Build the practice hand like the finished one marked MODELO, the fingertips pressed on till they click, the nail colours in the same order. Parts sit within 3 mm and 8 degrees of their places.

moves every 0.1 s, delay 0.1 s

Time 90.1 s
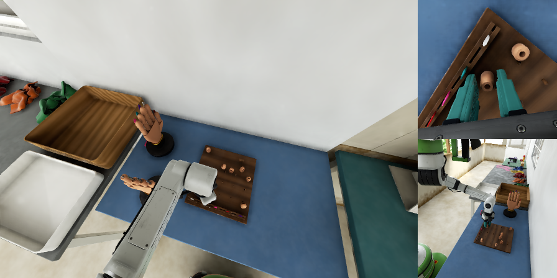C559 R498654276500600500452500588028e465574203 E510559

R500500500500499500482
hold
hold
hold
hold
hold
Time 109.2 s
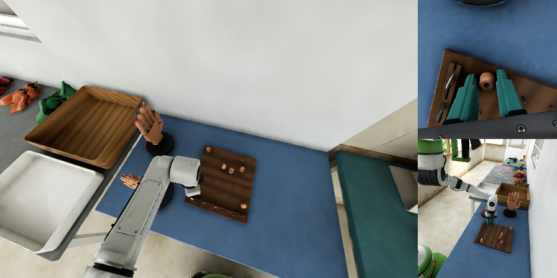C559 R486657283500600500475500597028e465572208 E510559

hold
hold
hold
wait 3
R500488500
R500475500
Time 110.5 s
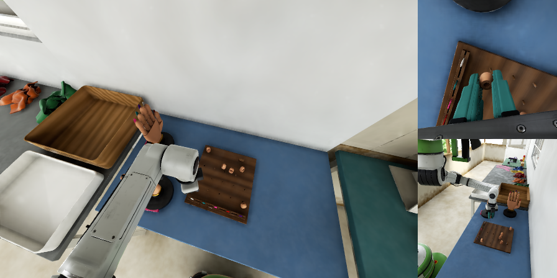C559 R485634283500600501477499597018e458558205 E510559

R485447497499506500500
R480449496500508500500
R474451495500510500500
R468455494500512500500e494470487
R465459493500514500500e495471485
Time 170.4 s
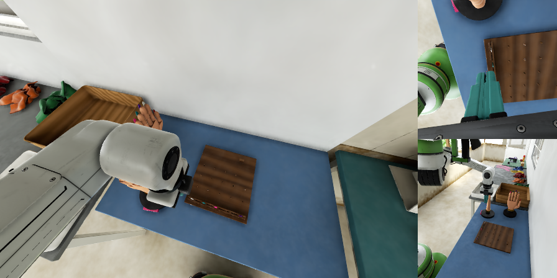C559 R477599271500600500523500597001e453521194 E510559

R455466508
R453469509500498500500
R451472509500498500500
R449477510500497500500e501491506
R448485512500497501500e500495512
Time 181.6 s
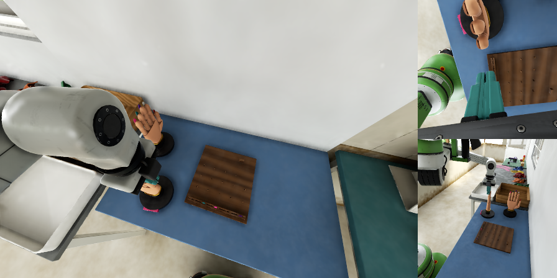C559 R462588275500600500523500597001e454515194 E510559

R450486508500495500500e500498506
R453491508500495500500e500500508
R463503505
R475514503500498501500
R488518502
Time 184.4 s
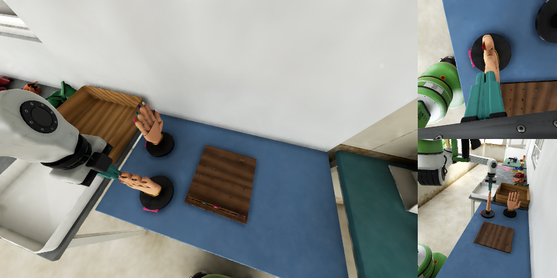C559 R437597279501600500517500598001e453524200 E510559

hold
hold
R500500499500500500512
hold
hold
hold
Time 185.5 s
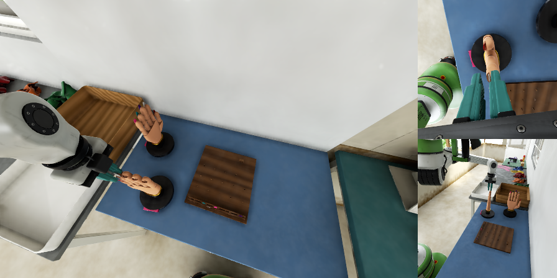C559 R437597279501600500517500598013e453524199 E510559

R503479500501500500517
R515476496
R530481493500501500500e501485489
R542493490500502500500e502486488
R549505488500502500500
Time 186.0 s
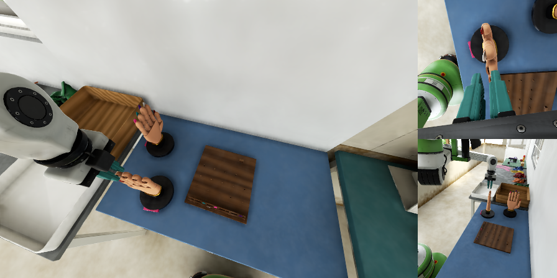C559 R448588277500600501519499598022e453517195 E510559

R550517487
R548523488500502500500
R546531489e499512501
R544533490500502499500
R542535490
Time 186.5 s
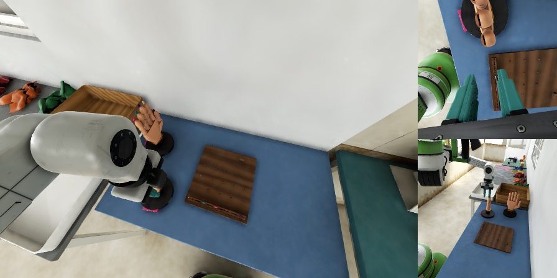C559 R473600271500600501522499598030e453521193 E510559

R541537490500502499500
R540537490500502500500
R540537490
R541536490500501500500e502524518
R541536490500502500500
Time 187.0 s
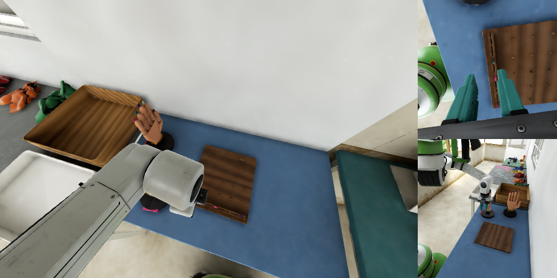C559 R492618266500600501524499597030e453532197 E510559

R542534490500502500500
R544533490500502500500
R546528489
R548523488500502500500
R546515489
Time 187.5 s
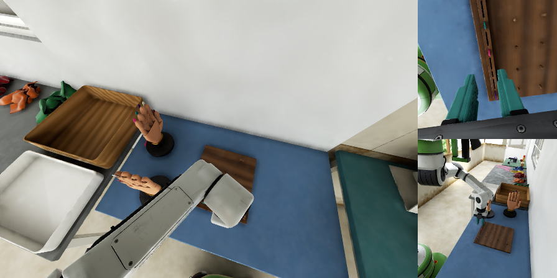C559 R518637260500600501528499596030e457551211 E510559

R543508489500502500500
R533507492
R522510494
R511513497
R504513499
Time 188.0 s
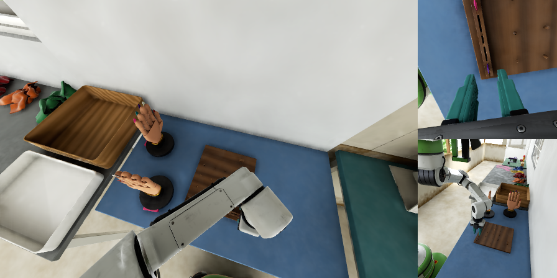C559 R533642256500600501529499596030e462562219 E510559

R500508500
R500502500
hold
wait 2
R500509500499500500483
R500517501
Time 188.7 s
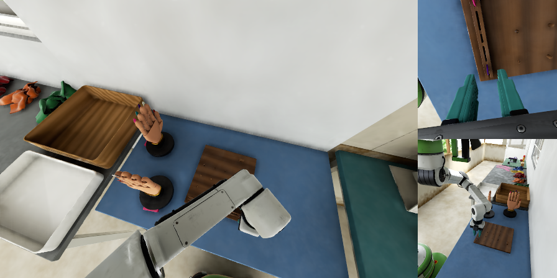C559 R533645257500600501529499596030e462563219 E510559

R500519501
R500515500500501500500
R500508500
hold
hold
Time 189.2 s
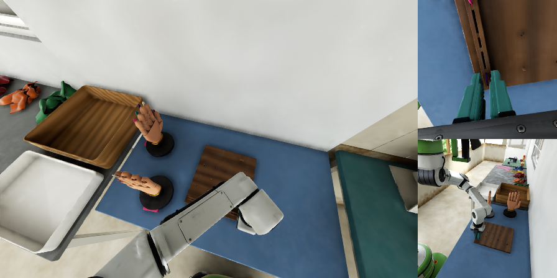C559 R533652257500600500530500595013e464566220 E510559

R500500499500500500487
hold
hold
hold
hold
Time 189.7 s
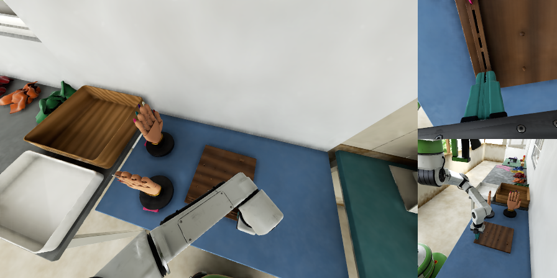C559 R533652257500600500530500595001e464566220 E510559

hold
R500491501
R498482503
R491475511500499500500e494485500
R483471520e492480499
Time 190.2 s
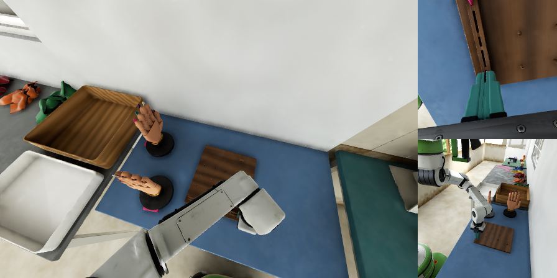C559 R533649257500600500530500595001e463564220 E510559

R474470525500499500500
R467471525500499500500
R460469518500498500500
R457467510500498500500
R455466505500498500500
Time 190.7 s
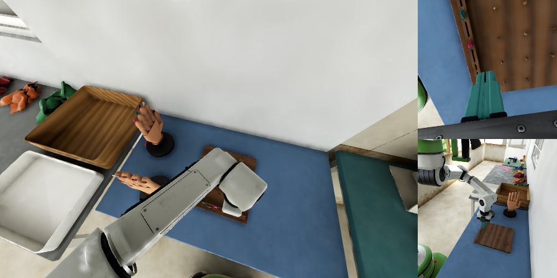C559 R516632268500600500527500596001e456547214 E510559

R455467503500498500500
R456466501500498500500
R456465500500498500500
R456464501500498500500
R457465503500497500500
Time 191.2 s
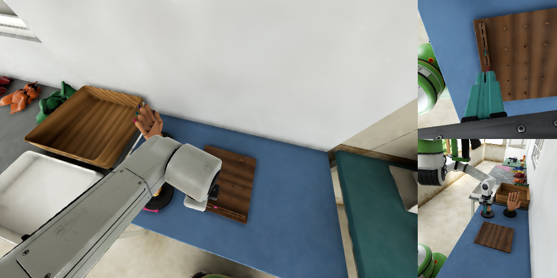C559 R492614269500600500524500597001e453531199 E510559

R457465505
R457465506500498500500
R456465507500497501500e501478491
R456466508500497501500e501480494
R456467510500498500500e501484498
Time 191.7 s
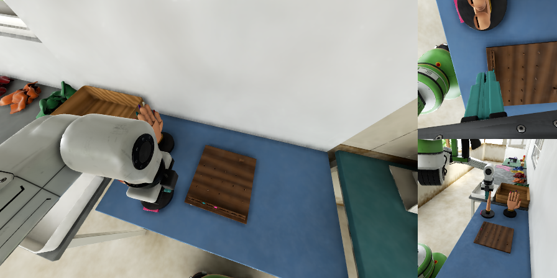C559 R472597272500600500520500598001e453522193 E510559

R456469510500498500500e501487502
R458473510500498500500e501488506
R461480509500498501500e501490508
R469494508
R479508505500499500500
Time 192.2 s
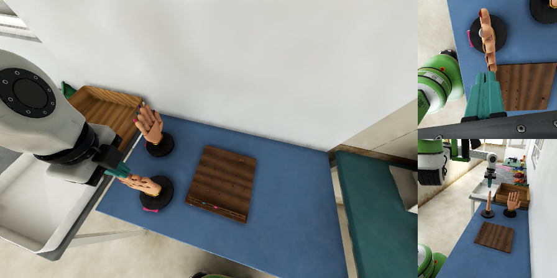C559 R447581277500600500516500599001e454515196 E510559

R490514502
R497515501
R500509500
hold
hold
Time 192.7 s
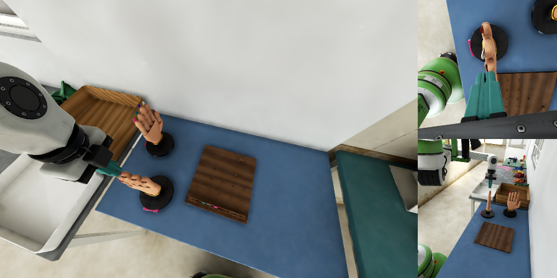C559 R443587278500600500515500599001e453519197 E510559

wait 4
R500501500
R500503500500501500500
R501505499500502500500
R501506499500502501500
R500506499
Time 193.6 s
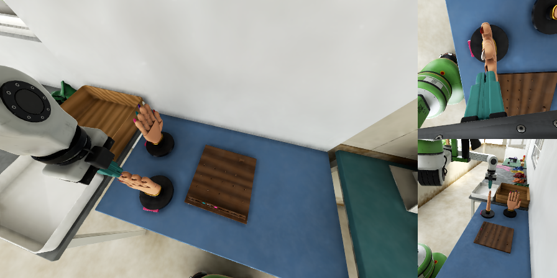C559 R444588278500600500517500599001e453520196 E510559

R500506500500501500500
R500505500
R500505500
R500505500
R501505500
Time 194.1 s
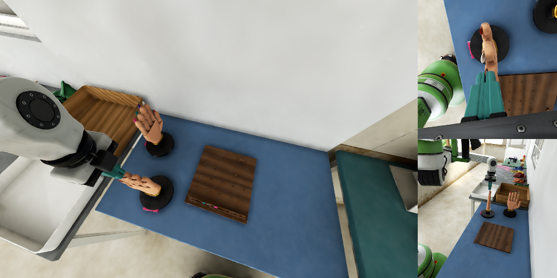C559 R443591278500600500518500598001e453522197 E510559

R501505500
R500505500
R500504500
R500502500
hold
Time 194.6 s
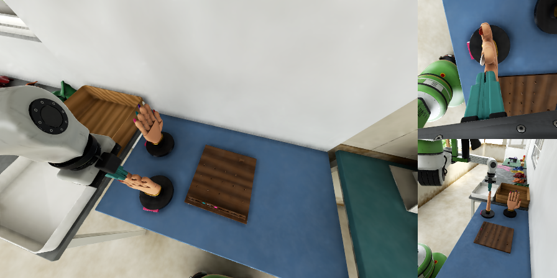C559 R444594278500600500518500598001e453523197 E510559

hold
hold
R500500500500500500512
hold
hold
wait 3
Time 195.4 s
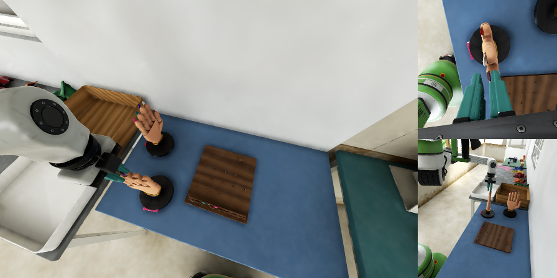C559 R444594278500600500518500598013e453524197 E510559

hold
hold
R500490500e500492500
R502481499e501485497
R512481497
R524491495500502500517
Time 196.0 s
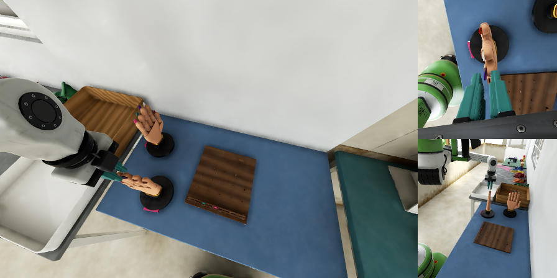C559 R446589277500600500518500598013e453519196 E510559

R536503493500503500500
R544518491500503500500e500504495
R548526490500503500500
R547528490500503500500
R546530491500503499500
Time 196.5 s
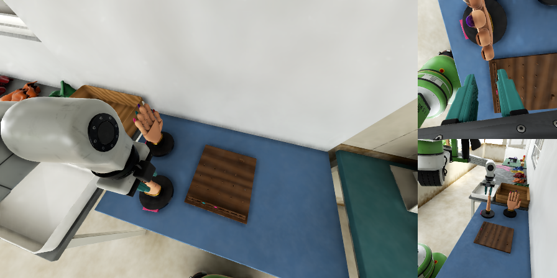C559 R467597273499600500523500597030e453522193 E510559

R545531491500503499500e499516507
R543534491
R540537492500502500500
R536542494500503500500
R531544494
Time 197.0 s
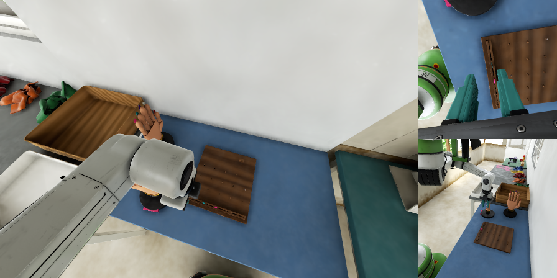C559 R489617269499600500528500596030e453534199 E510559

R524547495
R517548496500501500500
R510544497
R505536499
R501526499
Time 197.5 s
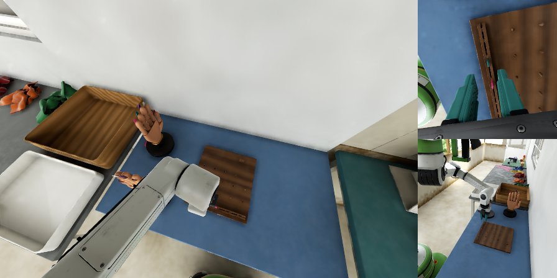C559 R497640267500600500529500596030e456550203 E510559

R501517500
R500509500
hold
hold
hold
hold
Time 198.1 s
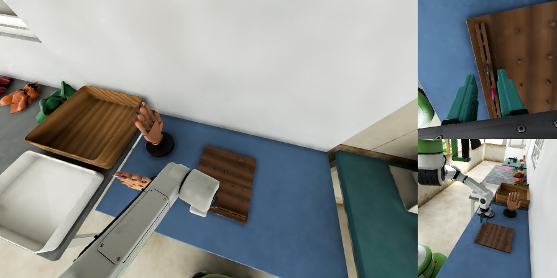C559 R497645267500600500529500596030e457553203 E510559

hold
R501508500500501499483
R501517501
R501519501
R501515500
R501508499
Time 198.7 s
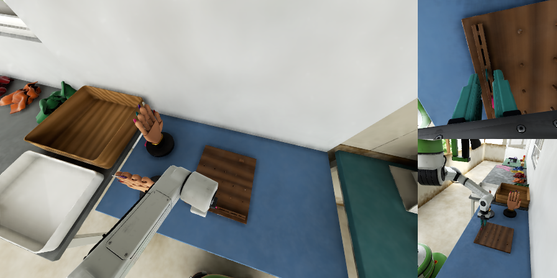C559 R498651268500600500530500595016e458557204 E510559

hold
R500500500
R500500500500500500487
hold
hold
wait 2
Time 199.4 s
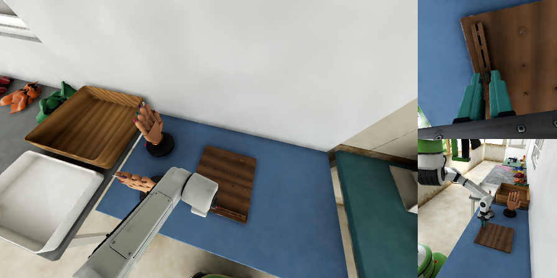C559 R498653268500600500530500595005e458558204 E510559

hold
hold
hold
R500490500
R499480500e495485501
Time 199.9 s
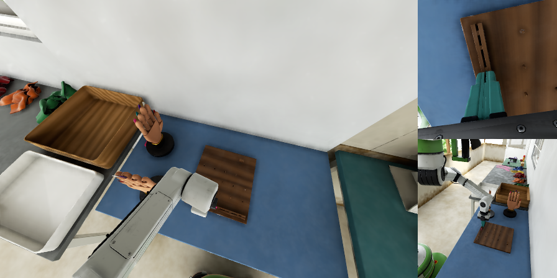C559 R498652268500600500530500595001e458558204 E510559

R497467501
R495457501500499500500
R489449502
R484447503500499500500
R478447505500498500500
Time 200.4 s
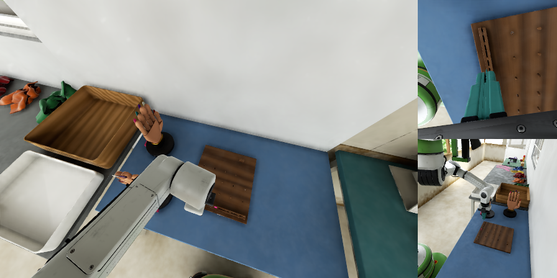C559 R493629269500600501529499596001e454542201 E510559

R473449505499497500500
R468452506499497500500
R465455507500497500500
R462457508500497500500
R460459508500496500500e501473493
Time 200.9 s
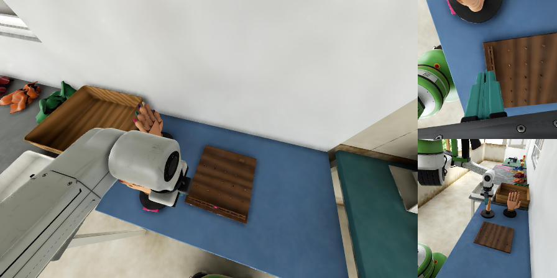C559 R476603272500600500524500597001e453526195 E510559

R459460508500496500500
R459461508500496500500
R461466508500496500500
R464475507500497500500
R472490506500498500500e500494504
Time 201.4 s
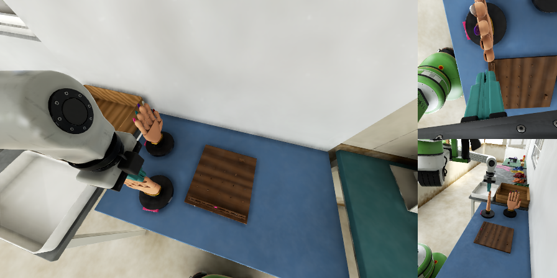C559 R458585276500600500517500598001e453517194 E510559

R480503504500498501500
R490513502500499501500
R497515500
R500509500
R500503500
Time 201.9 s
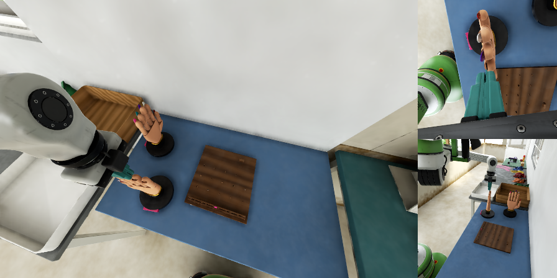C559 R450589277500600500516500599001e453519195 E510559

hold
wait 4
R500501500
R501503499
R501505499500501500500
R501506499
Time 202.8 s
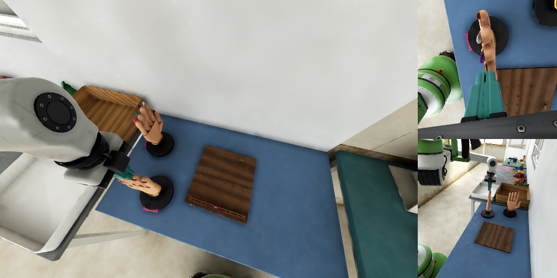C559 R450591277500600500516500599001e453520195 E510559

R500506499500501499500
R500505500
R500505500500500500500
R500505501
R500505500
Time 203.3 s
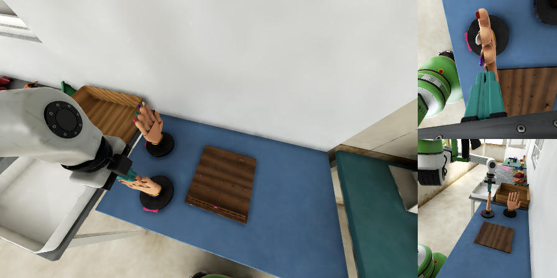C559 R450594277501600500517500599001e453522195 E510559

R500505500
R500505499
R500505499
R500504499
R501503500
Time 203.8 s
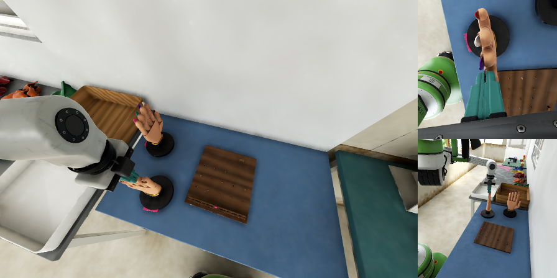C559 R450596277501600500517500599001e453524195 E510559

hold
R500500500
hold
hold
R500500500500500500512
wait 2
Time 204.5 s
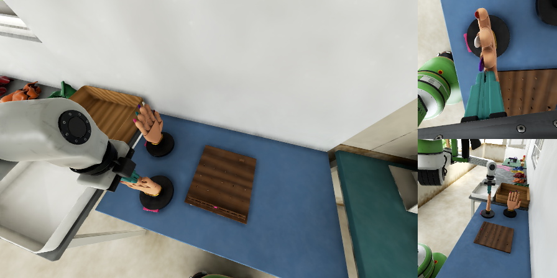C559 R450597277501600500517500599001e453524195 E510559

hold
hold
hold
R501490500
R502481499e501486498
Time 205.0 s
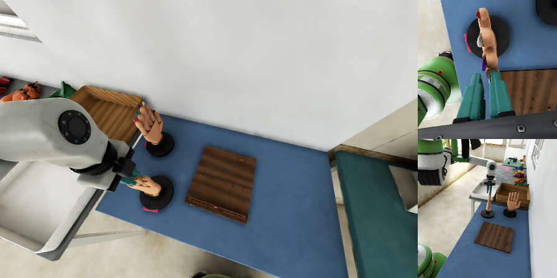C559 R450597277501600500517500599013e453524195 E510559

R511482497500501500500
R522492495500502500517
R534507493500502500500
R541520491500502500500e499508495
R545528490500503500500e499511500
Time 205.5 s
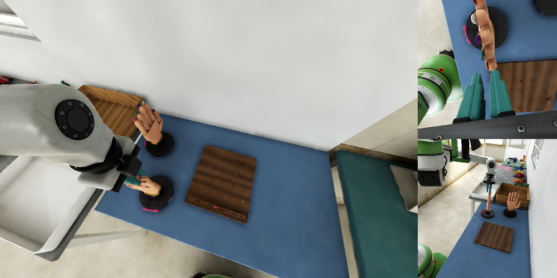C559 R461593274500600500519500598013e453521193 E510559

R545531490500503500500e499515502
R545533490500503500500e499518506
R544532490500503500500
R544532490500503500500
R544534490500503499500
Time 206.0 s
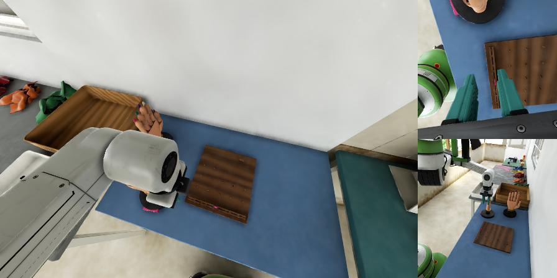C559 R482608270500600500524500597030e453528196 E510559

R542535490500502499500e503524518
R540536491500502500500
R535539492500502500500
R530541493500502500500
R520539495
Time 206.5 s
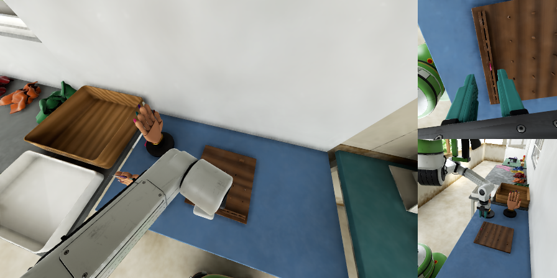C559 R504628265500600500528500596030e454542204 E510559

R511535497500501500500
R505526499
R501518500
R500509500
hold
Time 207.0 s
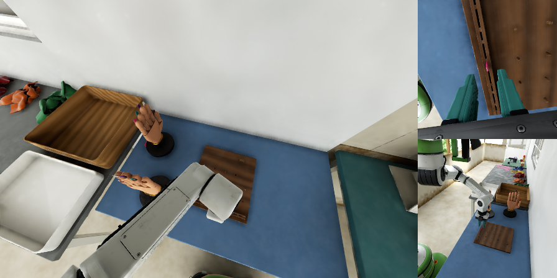C559 R510644264500600500530500596030e457554208 E510559

R500499500
hold
hold
hold
R500509500500500500483
R500517500
